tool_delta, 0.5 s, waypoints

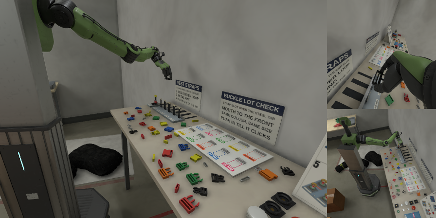R 40 155 1176, 30 95 9, 48 -7 -88, 28, tips 15 14 125, 16 70 125, 6 45 62, -10 43 55. Base. Camera 439, 0 32 95, 100 -1 0

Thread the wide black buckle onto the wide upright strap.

R485497544500500500485t502510499i501490498m500500500r500500500
